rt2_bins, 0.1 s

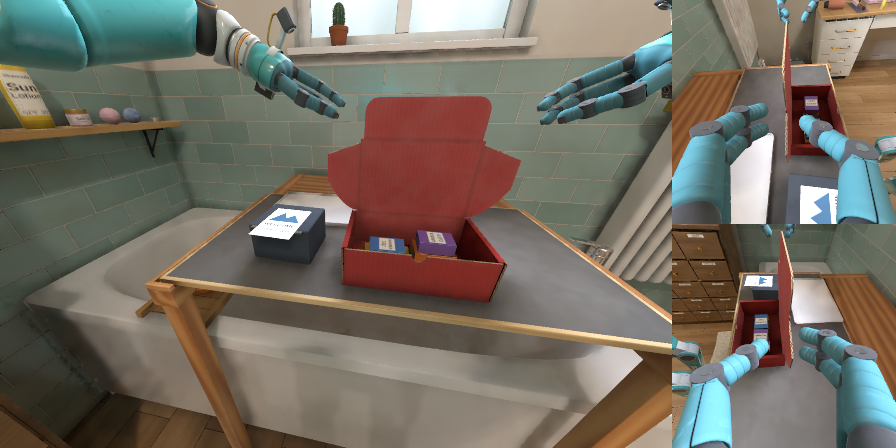R 587 -298 277, 20 82 -53, 98 -17 9, 32, tips 0 -25 146, 12 24 147, -12 24 147. L 641 44 281, -1 -87 -49, -99 9 -13, 32, tips 0 25 145, 12 -24 147, -12 -24 146. Base. Head 4 27. Camera 199 6 281, 89 6 -46, 7 -100 0

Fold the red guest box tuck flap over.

0 131 131 129 129 125 131 189 128 128 128 128 128 128 128 128 128 128 128 128 128 128 128 189 128 128 128 128 128 128 128 128 128 128 128 128 128 128
